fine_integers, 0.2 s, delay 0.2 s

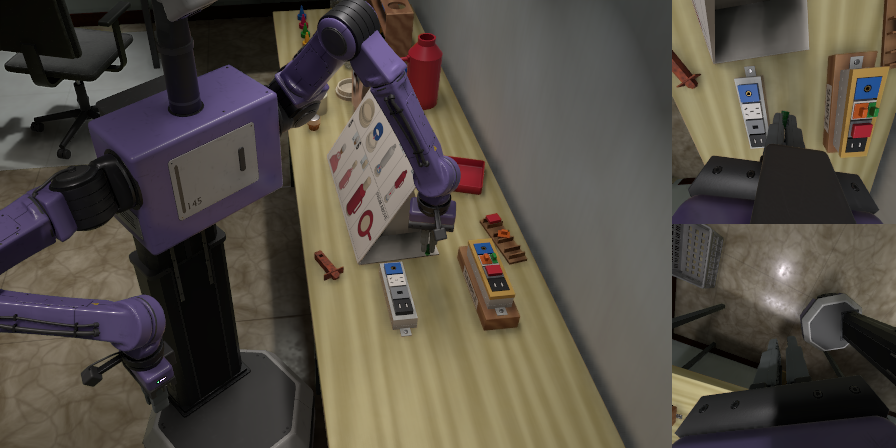R 359 -320 142, 0 -1 -100, -100 0 0, 13. L 415 336 139, -6 8 -99, 77 63 0, 7. Base. Camera 1088 -559 1185, -55 50 -67, 68 74 0
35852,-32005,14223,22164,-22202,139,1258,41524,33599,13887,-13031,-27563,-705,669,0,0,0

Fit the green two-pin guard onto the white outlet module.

35856,-32007,14230,22164,-22203,124,1258,39214,28563,9050,-9331,-28945,-382,0,-9,0,-1
